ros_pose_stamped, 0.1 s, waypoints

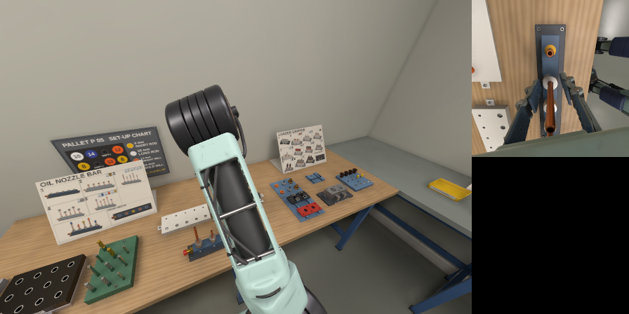R 393 -68 78, 0 0 -100, -97 -26 0, 42. Base. Camera 3 102 740, 77 -31 -55, -37 -93 0
pose: {position: {x: 0.3935, y: -0.0681, z: 0.0775}, orientation: {x: -0.794, y: 0.608, z: -0.001, w: 0.001}}
gripper: {position: 0.0421}
base: {forward: 0.0000, left: 0.0000, turn_left: 0.000}

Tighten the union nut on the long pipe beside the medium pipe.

pose: {position: {x: 0.3935, y: -0.0680, z: 0.0780}, orientation: {x: -0.980, y: 0.199, z: -0.001, w: 0.000}}
base: {forward: 0.0002, left: 0.0003, turn_left: 0.000}
